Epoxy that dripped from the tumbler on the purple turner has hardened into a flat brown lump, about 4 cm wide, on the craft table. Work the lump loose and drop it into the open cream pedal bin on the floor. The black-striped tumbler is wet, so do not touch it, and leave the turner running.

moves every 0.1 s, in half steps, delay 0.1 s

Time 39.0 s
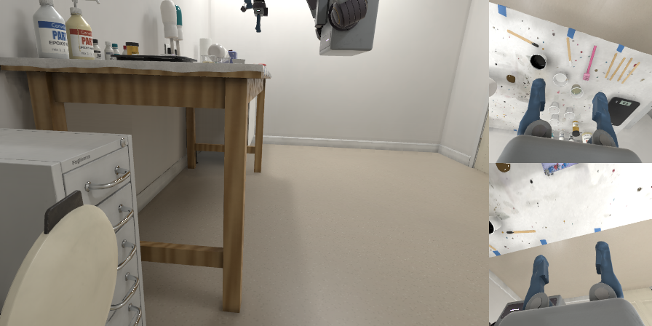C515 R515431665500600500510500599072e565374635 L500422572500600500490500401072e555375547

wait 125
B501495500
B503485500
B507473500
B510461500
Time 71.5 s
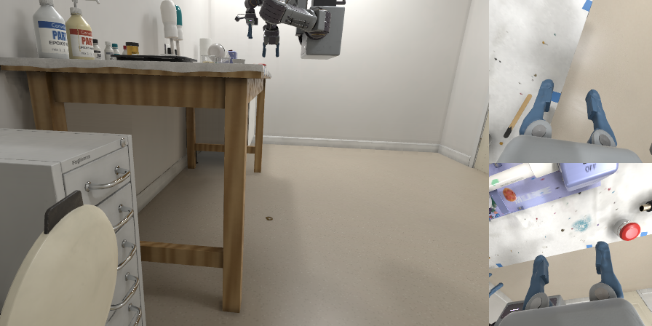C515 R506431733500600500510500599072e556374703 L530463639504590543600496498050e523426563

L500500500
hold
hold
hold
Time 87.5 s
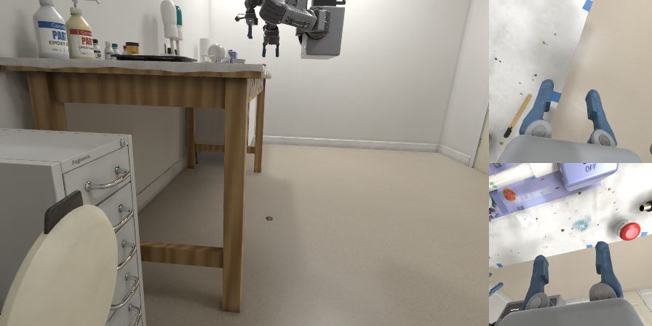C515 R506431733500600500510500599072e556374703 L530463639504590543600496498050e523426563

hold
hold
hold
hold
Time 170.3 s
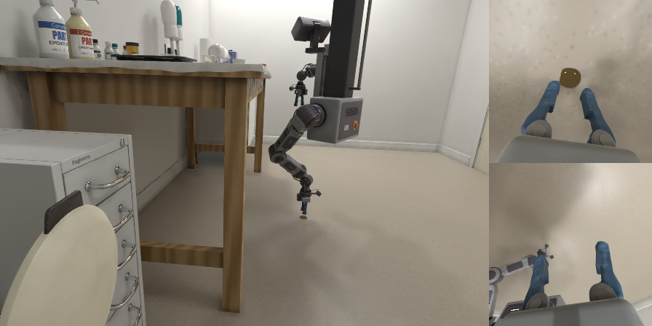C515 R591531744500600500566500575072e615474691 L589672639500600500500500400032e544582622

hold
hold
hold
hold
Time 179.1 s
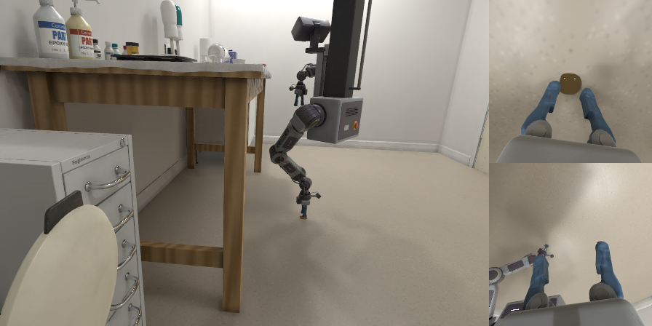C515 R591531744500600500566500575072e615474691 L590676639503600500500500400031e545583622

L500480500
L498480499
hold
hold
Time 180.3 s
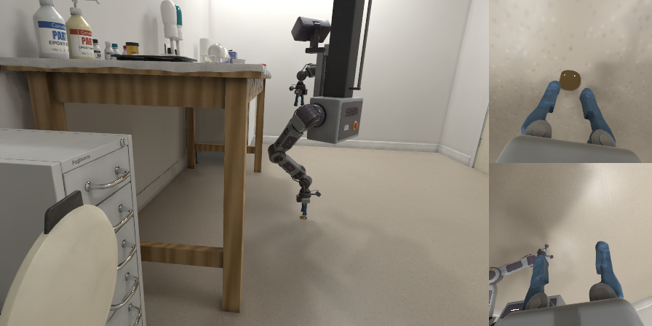C515 R591531744500600500566500575072e615474691 L590674639503600500500500400031e543582622

hold
hold
hold
hold
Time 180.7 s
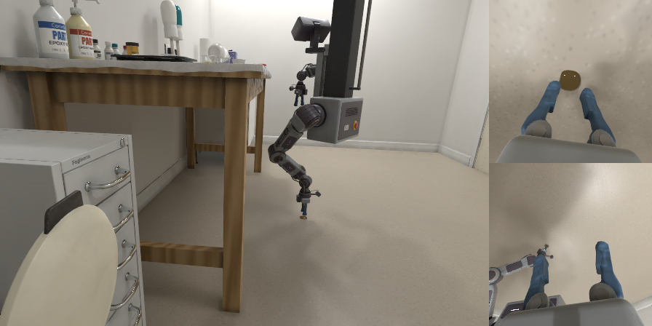C515 R591531744500600500566500575072e615474691 L590674639503600500500500400031e543582622

hold
hold
hold
hold
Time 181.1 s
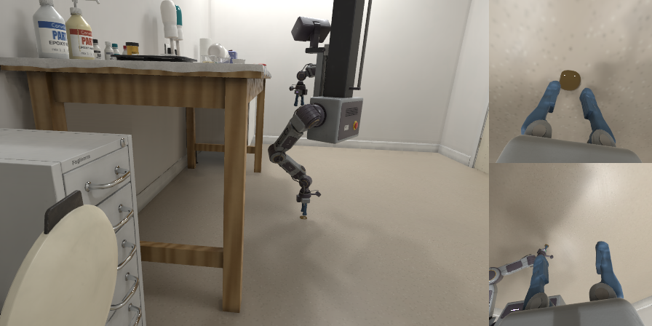C515 R591531744500600500566500575072e615474691 L590674639503600500500500400031e543582622

hold
hold
hold
hold
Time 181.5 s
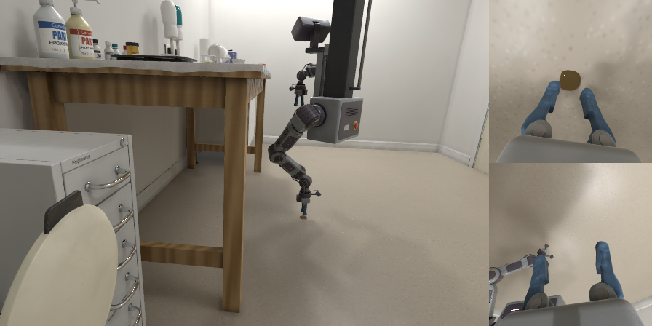C515 R591531744500600500566500575072e615474691 L590674639503600500500500400031e543582622

hold
hold
hold
hold
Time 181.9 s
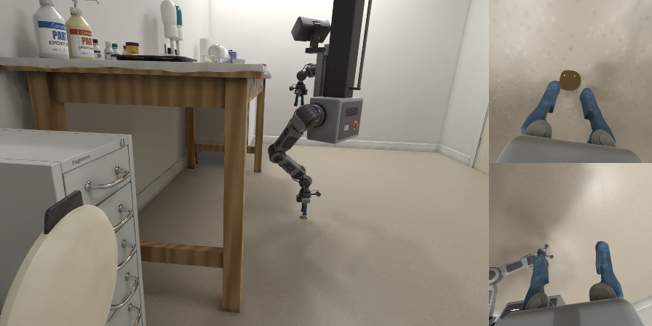C515 R591531744500600500566500575072e615474691 L590674639503600500500500400031e543582622

hold
hold
hold
hold
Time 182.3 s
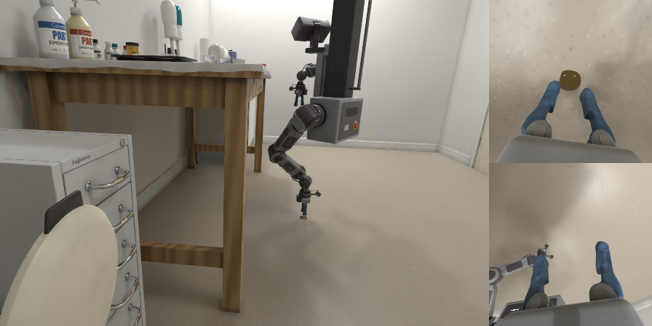C515 R591531744500600500566500575072e615474691 L590674639503600500500500400031e543582622

hold
hold
hold
hold
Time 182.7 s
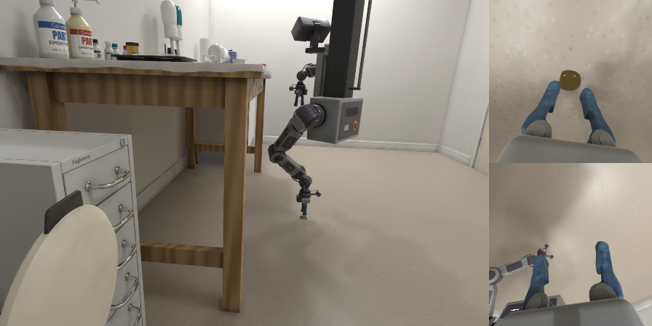C515 R591531744500600500566500575072e615474691 L590674639503600500500500400031e543582622

hold
hold
hold
hold
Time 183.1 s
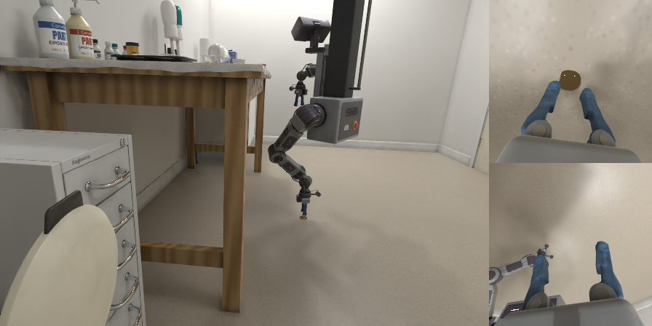C515 R591531744500600500566500575072e615474691 L590674639503600500500500400031e543582622

hold
hold
hold
hold
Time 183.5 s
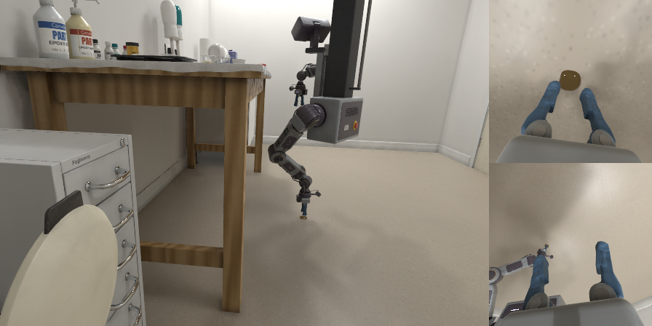C515 R591531744500600500566500575072e615474691 L590674639503600500500500400031e543582622

hold
hold
hold
hold
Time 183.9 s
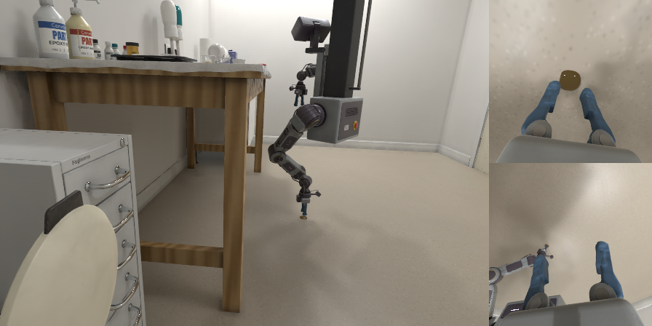C515 R591531744500600500566500575072e615474691 L590674639503600500500500400031e543582622

hold
hold
hold
hold
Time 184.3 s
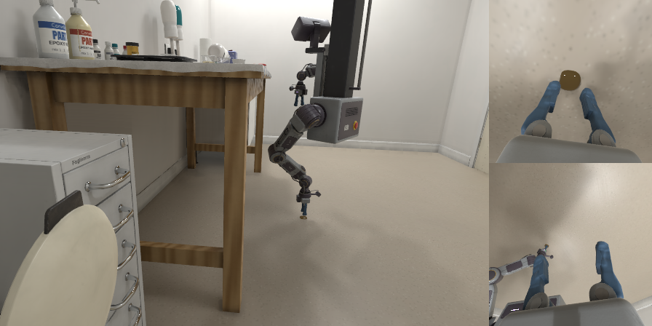C515 R591531744500600500566500575072e615474691 L590674639503600500500500400031e543582622

hold
hold
hold
hold
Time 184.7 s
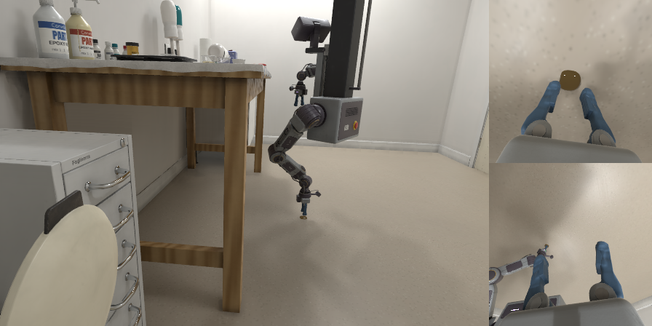C515 R591531744500600500566500575072e615474691 L590674639503600500500500400031e543582622

hold
hold
L500504500501500498515
L503508499499500497500
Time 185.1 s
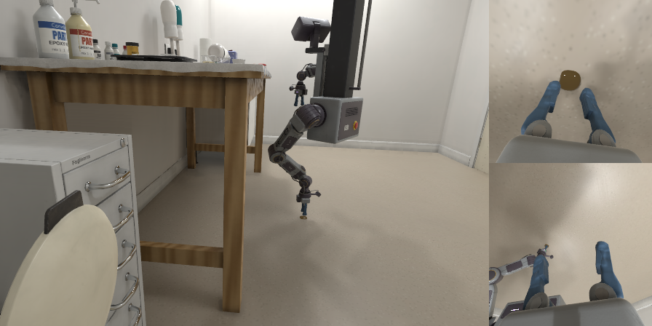C515 R591531744500600500566500575072e615474691 L590674639503600500500500400031e543582622

L503516497500500496500
L503518497500500496500
L503522497500500496500
L501522498
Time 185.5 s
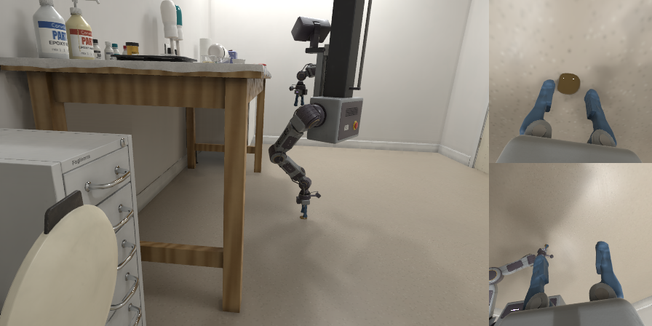C515 R591531744500600500566500575072e615474691 L590676638505600500500500400046e544583621

L501522498
L500522500501500498500
L500518500
L500514500
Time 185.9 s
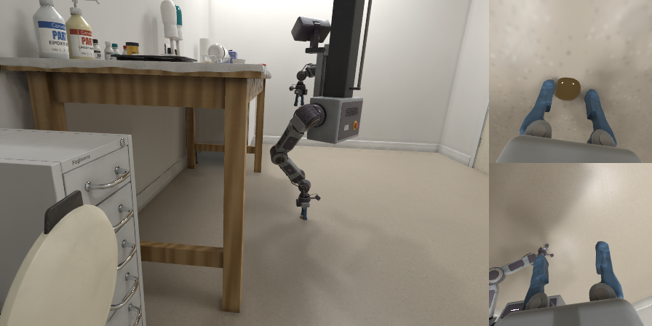C515 R591531744500600500566500575072e615474691 L590680638507600500500500400046e546584621

L500510500
hold
hold
hold
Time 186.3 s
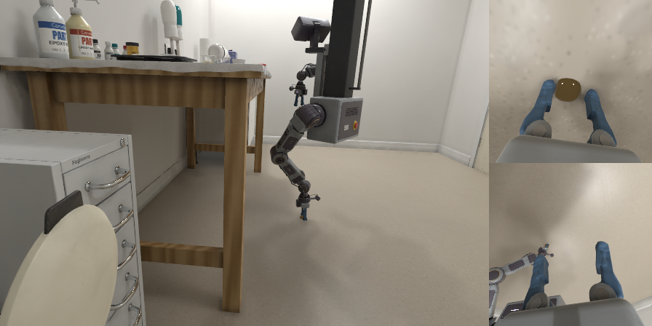C515 R591531744500600500566500575072e615474691 L590680638507600500500500400046e546584621

hold
L500510500500500500490
L500510500500500500490
L500510500500500500490
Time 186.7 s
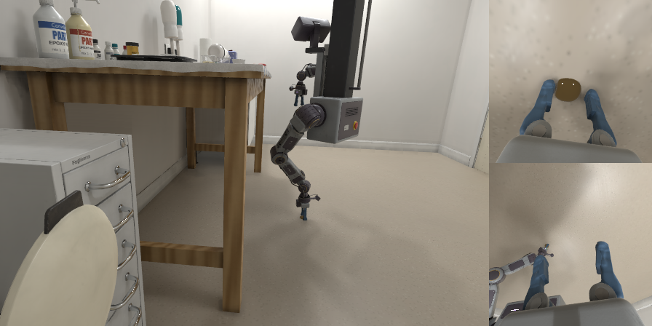C515 R591531744500600500566500575072e615474691 L590680638507600500500500400046e546584621

hold
hold
L500510500500500500490
L501510498500500500490
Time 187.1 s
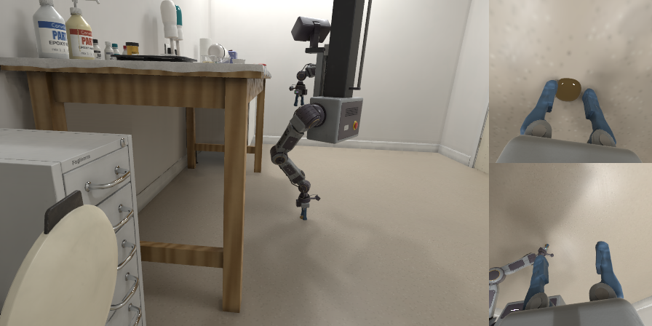C515 R591531744500600500566500575072e615474691 L590680638507600500500500400039e546584621

hold
hold
L500510496500500500493
hold
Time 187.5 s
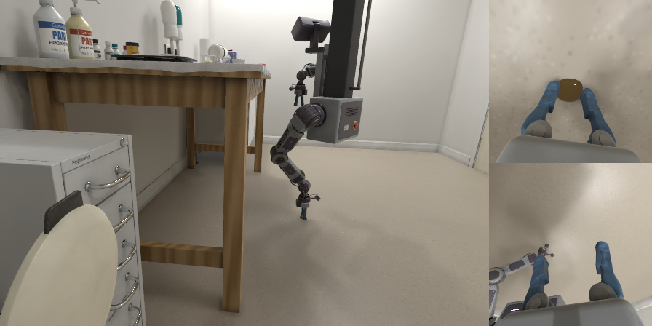C515 R591531745500600500566500575072e615474691 L590680639507600500500500400032e546584621

hold
hold
hold
hold
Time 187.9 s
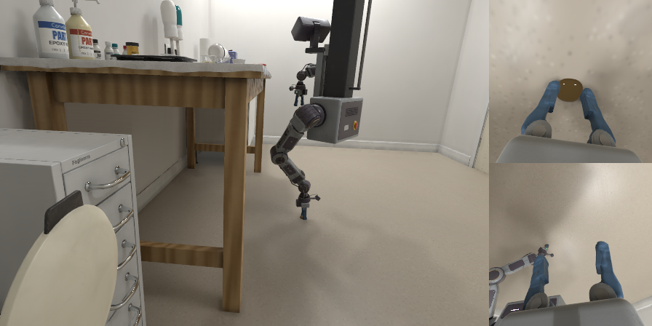C515 R591531745500600500566500575072e615474691 L590680639507600500500500400032e546584621

hold
hold
hold
hold
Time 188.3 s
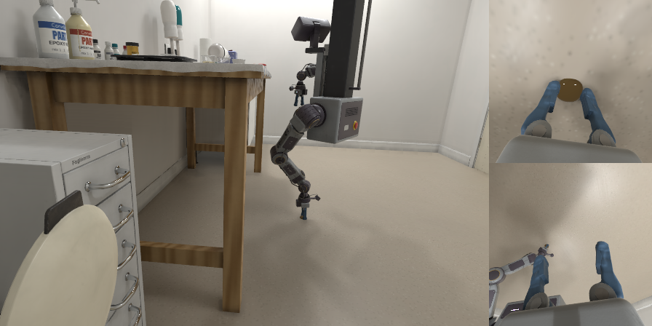C515 R591531745500600500566500575072e615474691 L590680639507600500500500400032e546584621

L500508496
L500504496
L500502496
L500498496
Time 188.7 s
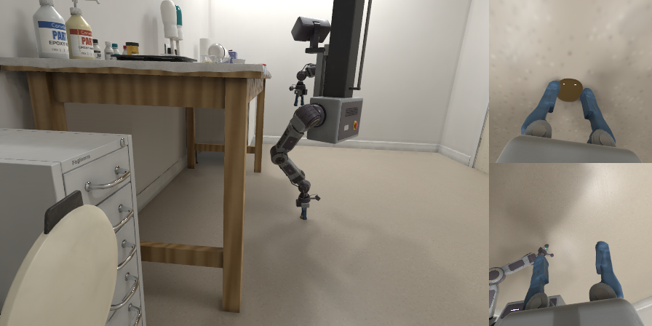C515 R591531745500600500566500575072e615474691 L590680639507600500500500400032e546584621

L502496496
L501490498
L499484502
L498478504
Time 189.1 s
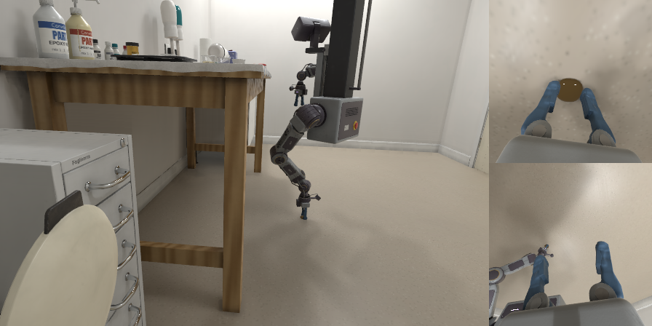C515 R591531744500600500566500575072e615474691 L591679638507600500500500400032e546584621

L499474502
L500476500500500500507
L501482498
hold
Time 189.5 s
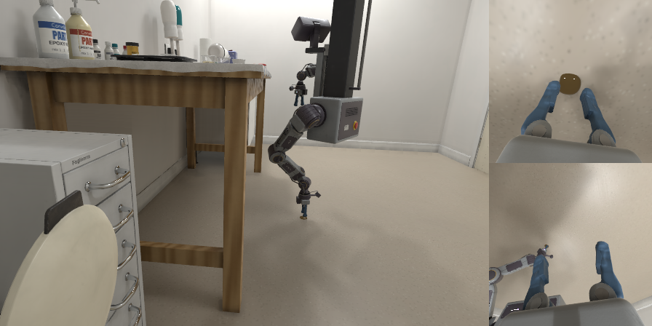C515 R591531744500600500566500575072e615474691 L590675638507600500500500400032e543582621

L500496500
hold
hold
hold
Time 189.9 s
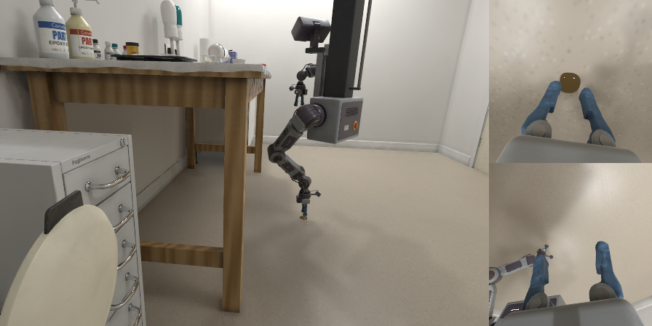C515 R591531744500600500566500575072e615474691 L590674638507600500500500400029e542582621

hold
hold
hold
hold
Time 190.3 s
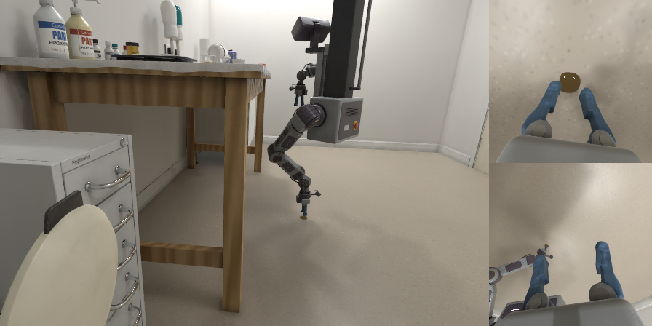C515 R591531744500600500566500575072e615474691 L590674638507600500500500400029e542582621

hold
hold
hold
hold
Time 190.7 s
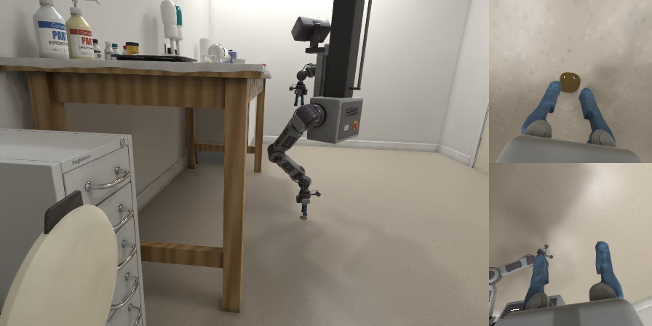C515 R591531744500600500566500575072e615474691 L590674638507600500500500400029e542582621

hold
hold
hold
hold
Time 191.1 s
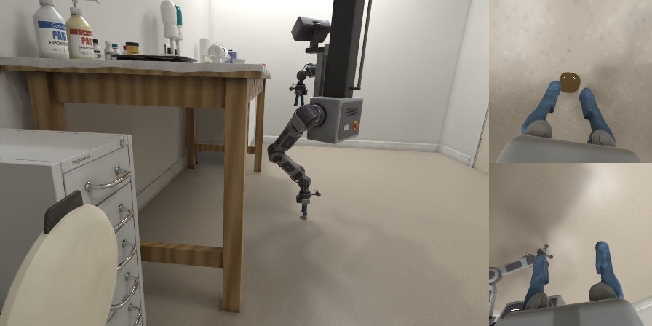C515 R591531744500600500566500575072e615474691 L590674638507600500500500400029e542582621

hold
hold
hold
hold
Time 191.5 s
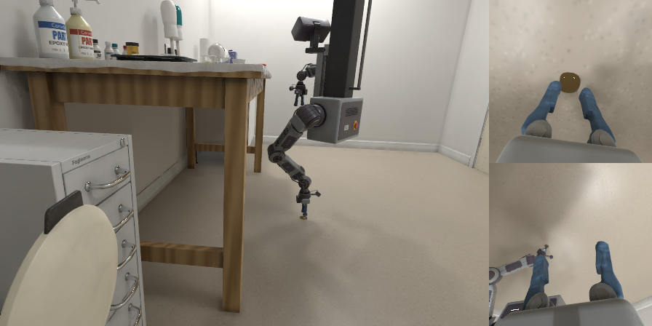C515 R591531744500600500566500575072e615474691 L590674638507600500500500400029e542582621

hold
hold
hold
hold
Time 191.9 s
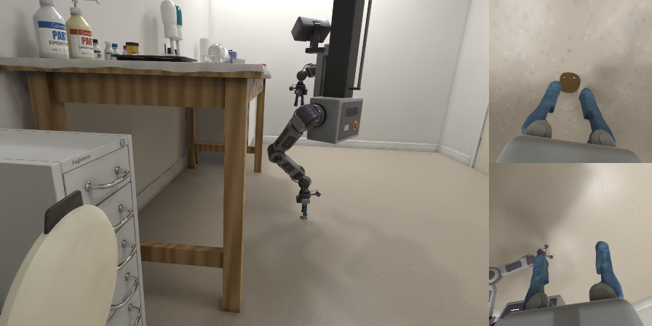C515 R591531744500600500566500575072e615474691 L590674638507600500500500400029e542582621

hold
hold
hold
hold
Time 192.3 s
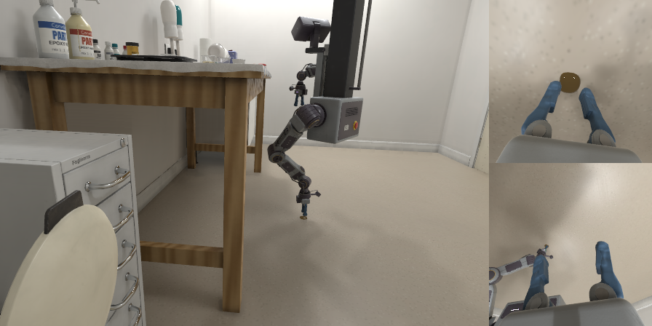C515 R591531744500600500566500575072e615474691 L590674638507600500500500400029e542582621

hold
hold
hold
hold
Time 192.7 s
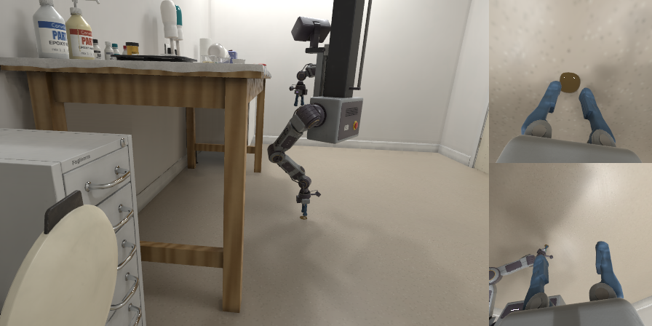C515 R591531744500600500566500575072e615474691 L590674638507600500500500400029e542582621

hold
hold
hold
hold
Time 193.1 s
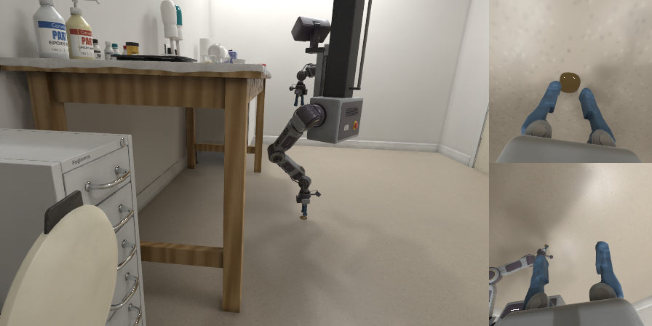C515 R591531744500600500566500575072e615474691 L590674638507600500500500400029e542582621

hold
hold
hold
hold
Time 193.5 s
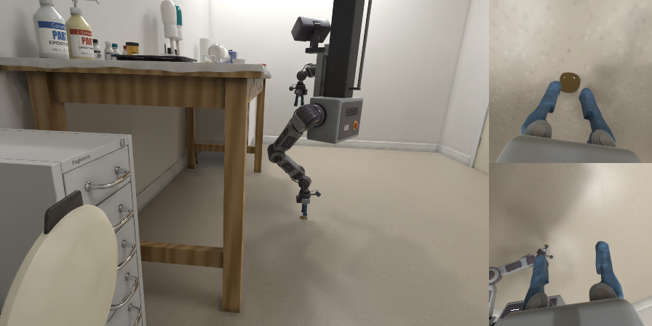C515 R591531744500600500566500575072e615474691 L590674638507600500500500400029e542582621

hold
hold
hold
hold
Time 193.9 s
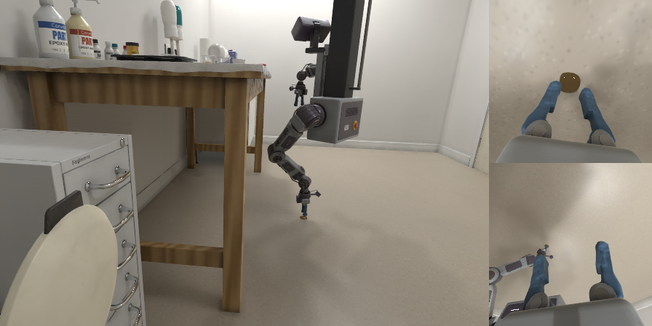C515 R591531744500600500566500575072e615474691 L590674638507600500500500400029e542582621

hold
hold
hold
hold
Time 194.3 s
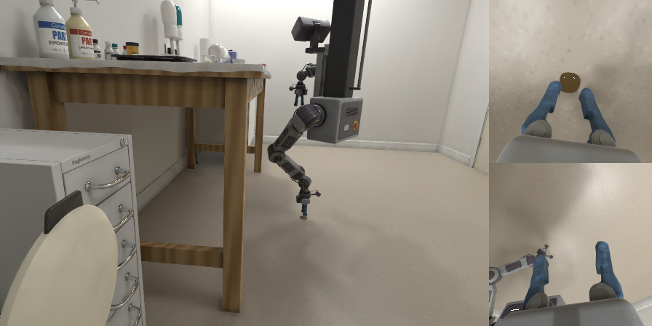C515 R591531744500600500566500575072e615474691 L590674638507600500500500400029e542582621

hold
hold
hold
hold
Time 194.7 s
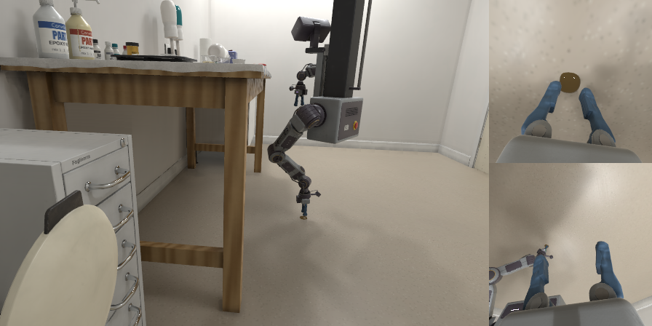C515 R591531744500600500566500575072e615474691 L590674638507600500500500400029e542582621

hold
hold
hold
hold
